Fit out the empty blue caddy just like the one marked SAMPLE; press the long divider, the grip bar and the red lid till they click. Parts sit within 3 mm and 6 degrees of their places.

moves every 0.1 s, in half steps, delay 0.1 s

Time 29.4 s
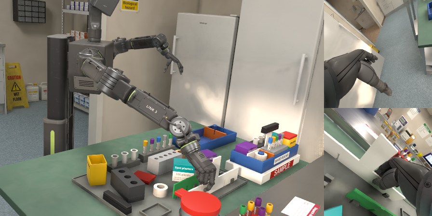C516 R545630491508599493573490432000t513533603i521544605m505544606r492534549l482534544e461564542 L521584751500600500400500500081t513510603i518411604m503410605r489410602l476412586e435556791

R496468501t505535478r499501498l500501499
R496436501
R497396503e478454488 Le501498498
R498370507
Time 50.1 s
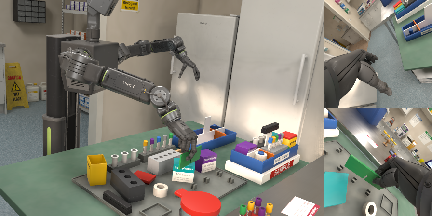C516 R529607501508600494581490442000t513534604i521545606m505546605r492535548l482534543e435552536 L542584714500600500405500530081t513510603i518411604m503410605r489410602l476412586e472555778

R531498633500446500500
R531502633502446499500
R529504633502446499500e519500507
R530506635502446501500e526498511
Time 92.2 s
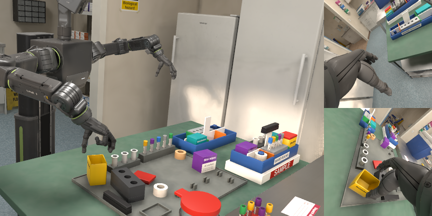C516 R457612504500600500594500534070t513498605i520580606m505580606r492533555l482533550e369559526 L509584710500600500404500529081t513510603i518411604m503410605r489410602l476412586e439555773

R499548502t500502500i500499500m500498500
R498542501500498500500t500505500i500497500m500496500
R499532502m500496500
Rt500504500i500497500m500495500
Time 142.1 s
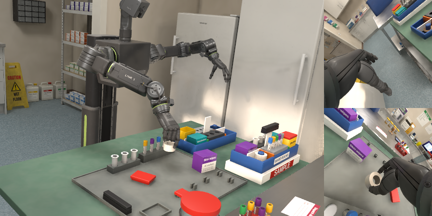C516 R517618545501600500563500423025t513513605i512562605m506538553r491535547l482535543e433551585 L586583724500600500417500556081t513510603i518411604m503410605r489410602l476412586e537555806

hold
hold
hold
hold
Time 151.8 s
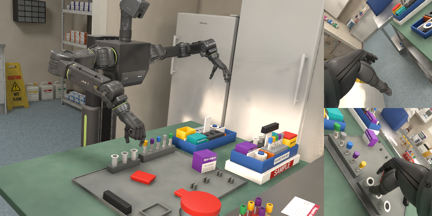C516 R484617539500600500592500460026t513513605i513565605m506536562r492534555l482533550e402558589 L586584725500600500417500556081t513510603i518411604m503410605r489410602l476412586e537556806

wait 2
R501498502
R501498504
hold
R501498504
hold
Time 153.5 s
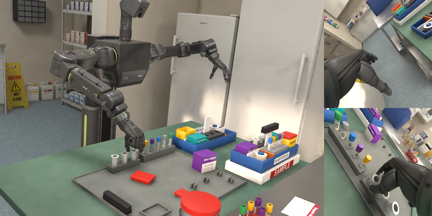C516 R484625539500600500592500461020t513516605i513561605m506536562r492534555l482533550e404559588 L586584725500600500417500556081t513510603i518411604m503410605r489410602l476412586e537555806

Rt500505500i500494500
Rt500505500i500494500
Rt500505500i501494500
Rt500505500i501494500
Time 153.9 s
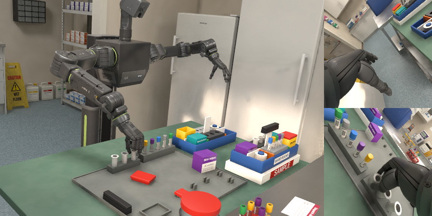C516 R484627539500600500592500461010t513523605i513553606m506536562r492534555l482533550e405559588 L586584725500600500417500556081t513510603i518411604m503410605r489410602l476412586e537555806

Rt500502499i500497499
Rt500506498i501492497m500500499
Rt501511497i502488496m500500497r500500498l500500498
Rt501513497i502488496
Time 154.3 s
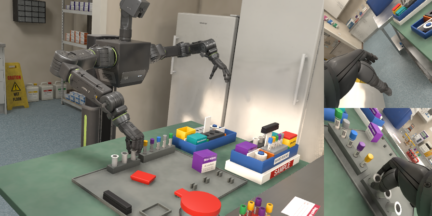C516 R484627539500600500592500461008t513523604i513551605m506536562r492534555l482533550e405559588 L586584725500600500417500556081t513510603i518411604m503410605r489410602l476412586e537555806

Rt501513496i502488496m500500497r500500497
Rm500500497l501500498
Rr500500498
Rt501512497m500500497r500500498l501500498
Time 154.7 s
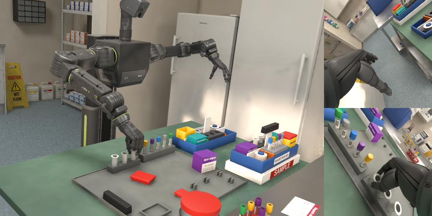C516 R484627539500600500592500461007t513525604i513551605m506537558r492533552l482533547e405559588 L586584725500600500417500556081t513510603i518411604m503410605r489410602l476412586e537555806

R498494501
R498472501m500500498r500500498l500500498
R499440502m500500498r500500498
R501404502
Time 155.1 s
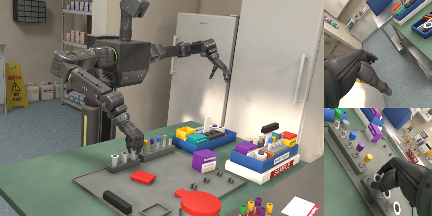C516 R484625539500600500592500461007t513524604i513551605m506537555r492533550l483533545e405559588 L586584725500600500417500556081t513510603i518411604m503410605r489410602l476412586e537555806

R504378505500498500500
R518370520500492500500t502512497m500501499r500501499l500501499
R538376537500484500500
R566408560500474500500
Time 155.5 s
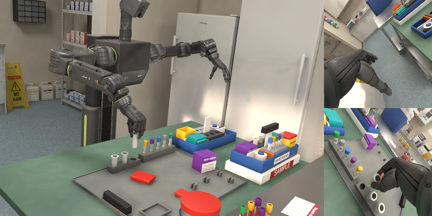C516 R487605541500600500593500464007t513524604i513551605m506538553r492534548l482534544e402556589 L586584725500600500417500556081t513510603i518411604m503410605r489410602l476412586e537555806

R588444578500466500500e550472487
R602480590500460500500r499501499l500501499e562474485
R610500596499458498500
R611510598501456498500
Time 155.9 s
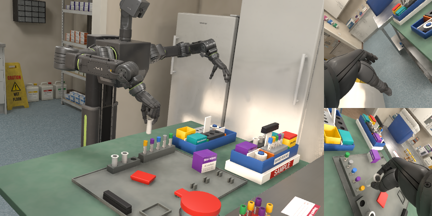C516 R499599551500600500598500479007t513524604i513551605m506538553r492535548l482534543e407553587 L586584725500600500417500556081t513510603i518411604m503410605r489410602l476412586e537555806

R613514600501456498500
R613516600501456498500r500501499
R614516602501456498500e601496495
R613516600501456498500e604500500
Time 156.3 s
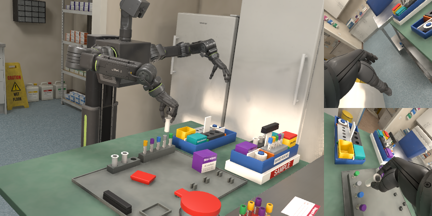C516 R516601566501600500600499502007t513524604i513551605m506538553r491535547l482535543e420551585 L586584725500600500417500556081t513510603i518411604m503410605r489410602l476412586e537555806

R611514600501456498500e614498505
R611516600499456498500
R613514600499456496500
R613516600499456496500
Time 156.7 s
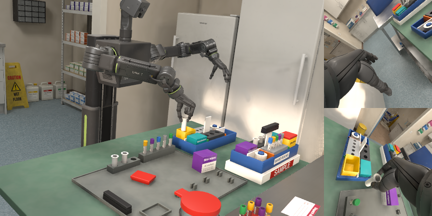C516 R534604582501600501597499526007t513524604i513551605m506538553r491536547l482535542e436551586 L586584725500600500417500556081t513510603i518411604m503410605r489410602l476412586e537555806

R613516598501456498500
R611516598501456498500e631528546
R606516596501458498500e627528556
R597516588501460498500e621528564
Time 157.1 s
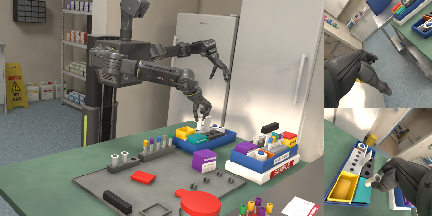C516 R553607598502600501587498550007t513524604i513551605m506538553r491536547l482535542e460555593 L586584725500600500417500556081t513510603i518411604m503410605r489410602l476412586e537555806

R584518577501466498500
R563524558501474498500
R544530541499482498500
R521526523499490498500
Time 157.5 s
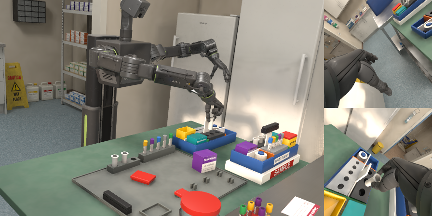C516 R565610609502600502578497563007t513524604i513551605m506538553r491536547l482535542e474560602 L586584725500600500417500556081t513510603i518411604m503410605r489410602l476412586e537555806

hold
hold
R498500501
hold
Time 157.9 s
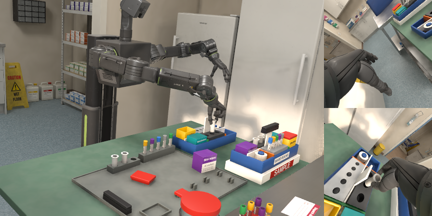C516 R566612610502600502576497565007t513524604i513551605m506538553r491536547l482535542e476561603 L586584725500600500417500556081t513510603i518411604m503410605r489410602l476412586e537555806

hold
R498502499
R497508497502500501500
R497514497
R497520497
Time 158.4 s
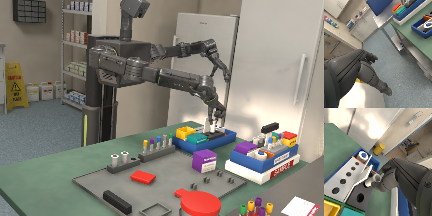C516 R567613610502600503576497565007t513524604i513551605m506538553r491536547l482535542e477562604 L586584725500600500417500556081t513510603i518411604m503410605r489410602l476412586e537555806

R498526499
R496532499
R496536501
R496536501
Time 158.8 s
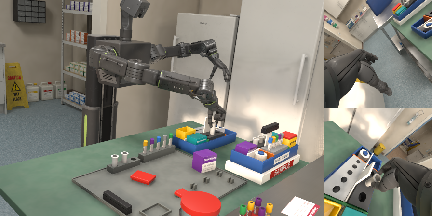C516 R567617610501600503576497565007t513524604i513551605m506538553r491536547l482535542e478565604 L586584725500600500417500556081t513510603i518411604m503410605r489410602l476412586e537555806

R496532501
R496524501t501509497i501491497
R496516501t500503499i500497499
Rt500499500i500501500
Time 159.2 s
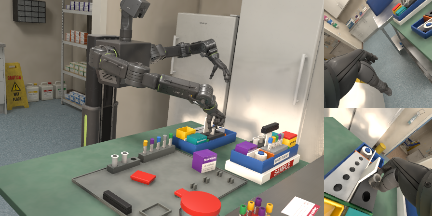C516 R567622610502600503576497565008t513524604i513551605m506538553r491536547l482535542e478567605 L586584725500600500417500556081t513510603i518411604m503410605r489410602l476412586e537555806

R496504501t500499500i500501500
Rt500498500i500502500
Rt500498500i500502500
Rt500495500i500506500m500500501r500499501l500500501
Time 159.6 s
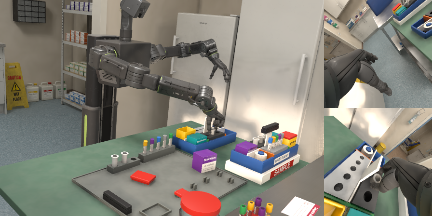C516 R567623610502600503576497565011t513522604i513554606m506538553r491536547l482535542e478568605 L586584725500600500417500556081t513510603i518411604m503410605r489410602l476412586e537555806

Rt500493500i500509500m500500503r500499503l500499503
Rt500495500m500500505r500499506l500498505
Rm499500505r500499505l500499503
Rm499500505
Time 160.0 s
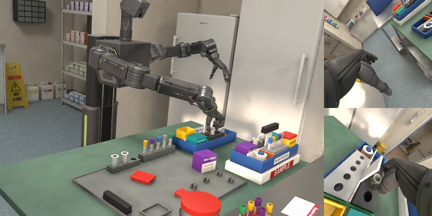C516 R567623610502600503576497565021t513516604i513562606m506538556r492534550l482534545e478568605 L586584725500600500417500556081t513510603i518411604m503410605r489410602l476412586e537555806

Rm500499504r500500502l501500501
Rm500499503r500500502
R496498499l500500501
R493498498r500500502l500500501
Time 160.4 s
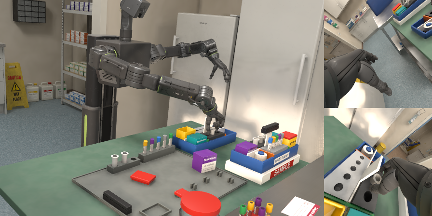C516 R567623610502600503576497565022t513516604i513563606m505536562r492534554l482533548e478568605 L586584725500600500417500556081t513510603i518411604m503410605r489410602l476412586e537555806

Rl500500501
Rl500500501
Rl500500501
hold
Rl501500501
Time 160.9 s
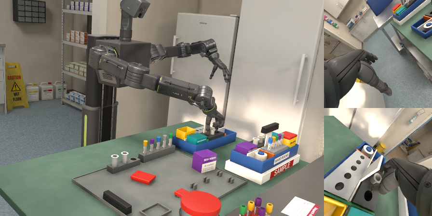C516 R566623610502600503576497565022t513516604i513563606m505536562r492534556l482533549e477568605 L586584725500600500417500556081t513510603i518411604m503410605r489410602l476412586e537555806

hold
R496484501t500497500i500503500
R496458501e503476497
R487430491500504500500t500498500e483454484
R467412474500510500500
R440416453500520500500
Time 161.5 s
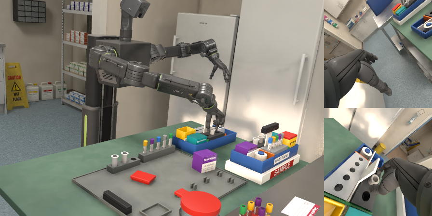C516 R566619609502600503576497564025t513513604i513566606m505536562r492534556l482533550e477565604 L586584725500600500417500556081t513510603i518411604m503410605r489410602l476412586e537556806

R414440430500528500500
R397468414500534500500
R386490407500538500500e380476440
R385500403501540502500
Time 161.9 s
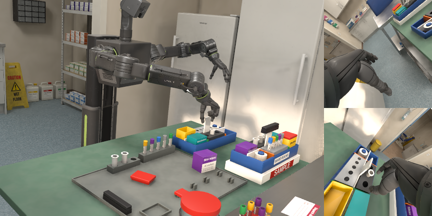C516 R556608601502600502584497554025t513513604i513566606m505536562r492534556l482533550e464557594 L586584725500600500417500556081t513510603i518411604m503410605r489410602l476412586e537555806

R383504403501540502500
R383506403501540502500
R384506405499540502500e387494478
R383506403499540502500e391496485
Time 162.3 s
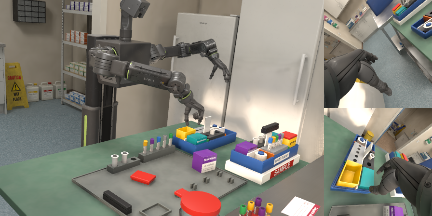C516 R539609585502600502593497536025t513513604i513566606m505536562r492534556l482533550e445555587 L586584725500600500417500556081t513510603i518411604m503410605r489410602l476412586e537555806

R383506403499540502500e399496491
R383508403501540502500e403502496
R385508403500540500500e408504500
R386508405500540500500e412504506
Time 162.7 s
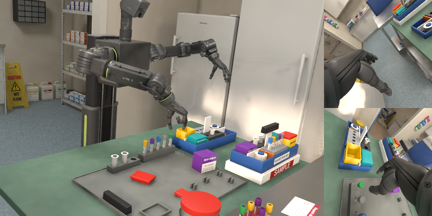C516 R520610568502600501599498512025t513513604i513566606m505536562r492534556l482533550e424555585 L586584725500600500417500556081t513510603i518411604m503410605r489410602l476412586e537555806

R385506403499540502500
R386506405499538502500
R386506405499540502500
R386508405499540502500
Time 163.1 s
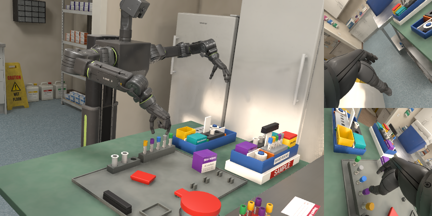C516 R503611553502600501600499492025t513513604i513566606m505536562r492534556l482533550e412556586 L586584725500600500417500556081t513510603i518411604m503410605r489410602l476412586e537556806

R386508407499540502500
R394508411499536502500
R403510420499532502500
R422514436501526502500
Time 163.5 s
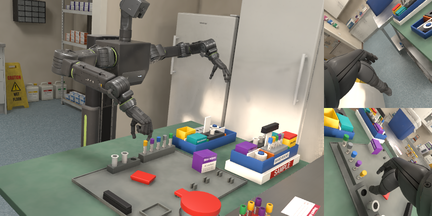C516 R486613539501600500596499472025t513513604i513566606m505536562r492534556l482533550e404558588 L586584725500600500417500556081t513510603i518411604m503410605r489410602l476412586e537556806

R442524453500520500500
R462526472500514500500
R481518485
hold
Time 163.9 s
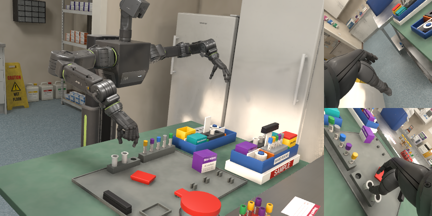C516 R478615532501600501592500462025t513513604i513566606m505536562r492534556l482533550e402559589 L586584725500600500417500556081t513510603i518411604m503410605r489410602l476412586e537555806

hold
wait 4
R501498504
hold
hold
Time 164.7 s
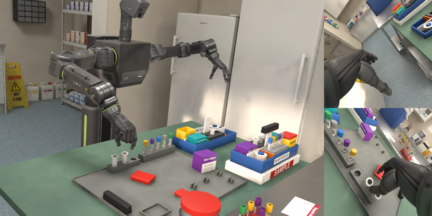C516 R477617531500600500592500461025t513513604i513566606m505536562r492534556l482533550e402559589 L586584725500600500417500556081t513510603i518411604m503410605r489410602l476412586e537555806

hold
hold
R499516502
R496532501498500501500e508502498
R496546501e511504495
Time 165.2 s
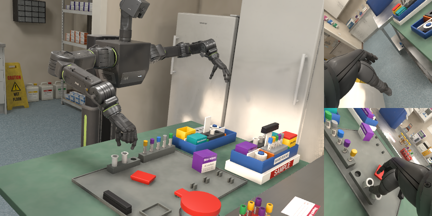C516 R477617531500600500592500461025t513513604i513566606m505536562r492534556l482533550e402559589 L586584725500600500417500556081t513510603i518411604m503410605r489410602l476412586e537555806

R496548501t500503500i500497500e513504494
R499540502t500506500i500494500
R499530502
R499518502t500504500i500494500
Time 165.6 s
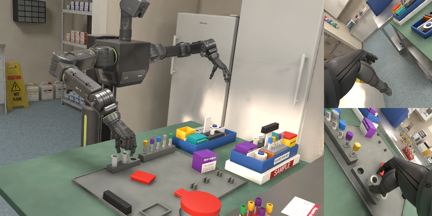C516 R477625531500600500592500461020t513517604i513562606m505536562r492534556l482533550e404560588 L586584725500600500417500556081t513510603i518411604m503410605r489410602l476412586e537555806

Rt500504500i500494500
Rt500504500i500494500
Rt500504500i500494500
Rt500504500i500494500
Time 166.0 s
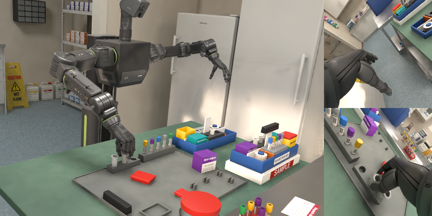C516 R477627531500600499592500461012t513522605i513555606m505536562r492534556l482533550e404560588 L586584725500600500417500556081t513510603i518411604m503410605r489410602l476412586e537555806

Rt500504500i500493500
Rt500501500i500497499
Rt500505499i501493498r500500499
Rt501510497i502490496m500500498r500500497l500500498
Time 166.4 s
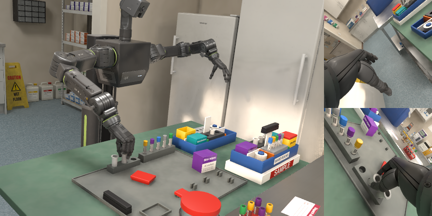C516 R477626531500600499592500461009t513523605i513552606m505536562r492534556l482533550e404560588 L586584725500600500417500556081t513510603i518411604m503410605r489410602l476412586e537555806

Rt501513496i502488496m500500497
hold
Rt501513497i502487496m500500497r500500498l501500498
Rr500500498
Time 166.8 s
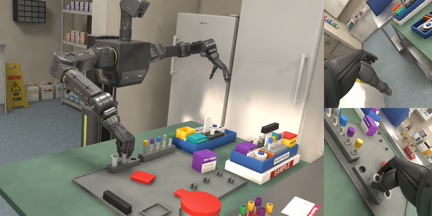C516 R477627531500600499592500461007t513524604i513551606m505537559r492534553l482533547e404560588 L586584725500600500417500556081t513510603i518411604m503410605r489410602l476412586e537555806

Rm500500497r500500498l500500498
R499494502
R499470502m500500497r500500498l500500498
R499440502
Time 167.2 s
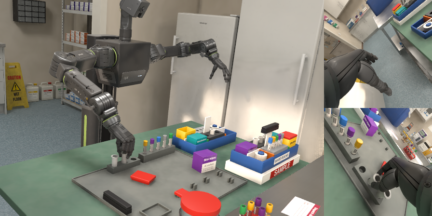C516 R477626531500600499592500461007t513524605i513551606m505537556r492534551l482533546e404560588 L586584725500600500417500556081t513510603i518411604m503410605r489410602l476412586e537555806

R504404507
R512382513m500501498r500501498l500501499
R535380533500502500500
R558394554500506500500
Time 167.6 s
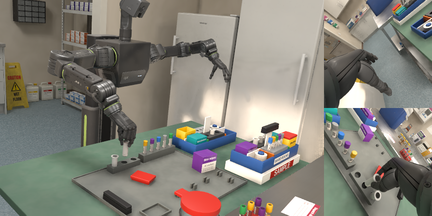C516 R478613532500600499592500461008t513524605i513551606m505537554r492534549l482534544e401558589 L586584725500600500417500556081t513510603i518411604m503410605r489410602l476412586e537555806

R581424576500510500500
R598454590500512500500e529474493
R609474599500512500500
R612486602499512498500
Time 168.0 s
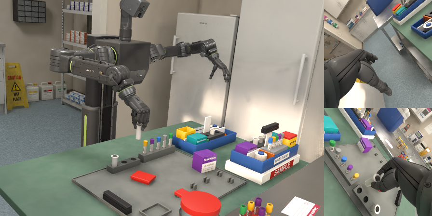C516 R490602543500600499590500456008t513524605i513551606m505538553r492534548l482534544e403556588 L586584725500600500417500556081t513510603i518411604m503410605r489410602l476412586e537555806

R613492604499512498500
R613494604501512498500
R613494604501512498500e586472489
R615494604501512498500e596470492
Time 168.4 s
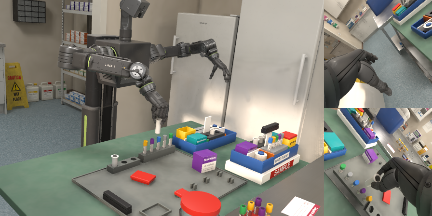C516 R509600560500600499587499450008t513524605i513551606m505538553r492534548l482534544e415551586 L586584725500600500417500556081t513510603i518411604m503410605r489410602l476412586e537555806

R613494604499512498500e606468498
R615492604499512498500e616472503
R613494604499512498500e620474510
R612494602499512498500e624478517
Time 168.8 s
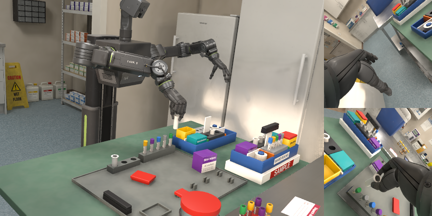C516 R527599576500600499583499444008t513524605i513551606m505538553r492534548l482534544e432546586 L586584725500600500417500556081t513510603i518411604m503410605r489410602l476412586e537555806

R612494602499512498500e629480526
R612492602499512496500e632482536
R612494602499514496500
R612494602499514498500
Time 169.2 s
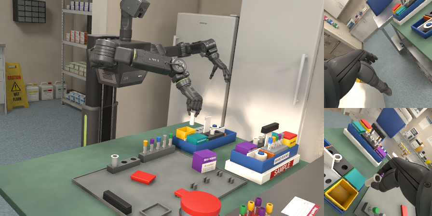C516 R542599589501600499580498440008t513524605i513551606m505538553r492534548l482534544e446543589 L586584725500600500417500556081t513510603i518411604m503410605r489410602l476412586e537555806

R613494604499512498500
R613494604499512498500e629500576
R608506601499512498500e623504584
R601520593499512496500
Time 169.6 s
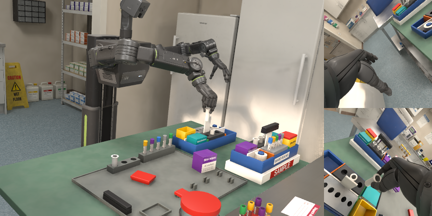C516 R562598607501600498575498434008t513524605i513551606m505538553r492534548l482534544e471543601 L586584725500600500417500556081t513510603i518411604m503410605r489410602l476412586e537555806

R579544575
R553564551499506498500
R527572527
R510568512
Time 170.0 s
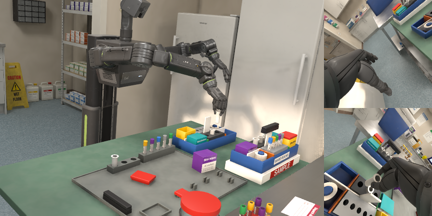C516 R573606617501600498572497431008t513524605i513551606m505538553r492534548l482534544e483548611 L586584725500600500417500556081t513510603i518411604m503410605r489410602l476412586e537555806

R501548504
hold
R498510499499500498500
hold
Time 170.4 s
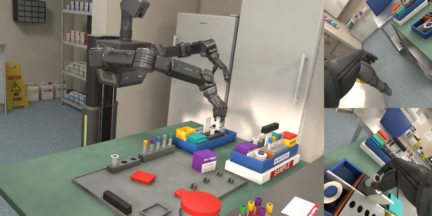C516 R573612617502600498572497431008t513524605i513551606m505538553r492534548l482534544e484551611 L586584725500600500417500556081t513510603i518411604m503410605r489410602l476412586e537555806

hold
R496498499
Rt502512496r500501499l500501499
R497502497
R496506495499502498500
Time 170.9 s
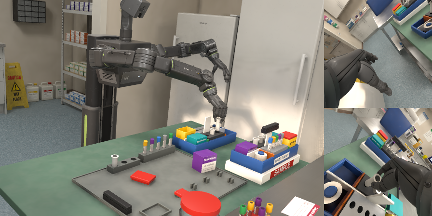C516 R573612617502600498572497431008t513524605i513551606m505538553r492535548l482534543e484551611 L586584725500600500417500556081t513510603i518411604m503410605r489410602l476412586e537555806

R496512493
R496518495
R495526497
R496532499
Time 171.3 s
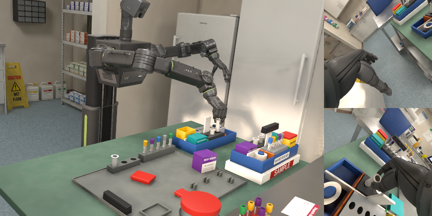C516 R573614616503600497571496430008t513524604i513551606m505538553r492535547l482535543e484552611 L586584725500600500417500556081t513510603i518411604m503410605r489410602l476412586e537555806

R496536501e506514507
R498536501
R498530501
R496524501t501509498i501490497r500501500
